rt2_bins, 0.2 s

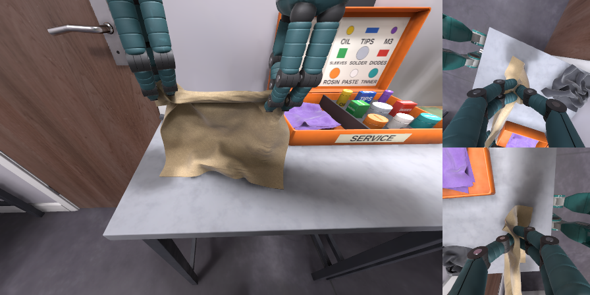R 389 -80 141, 1 0 -100, -100 0 -1, 0, tips 0 -8 146, 12 3 147, -12 5 148. L 391 81 157, 0 0 -100, 93 36 0, 0, tips 0 7 144, 12 -7 144, -12 -5 142. Base. Head 0 42. Camera 192 0 228, 74 0 -67, 0 -100 0

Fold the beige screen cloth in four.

0 139 128 117 128 128 128 255 128 128 128 128 128 128 128 128 128 139 128 116 128 128 128 255 128 128 128 128 128 128 128 128 128 128 128 128 128 128
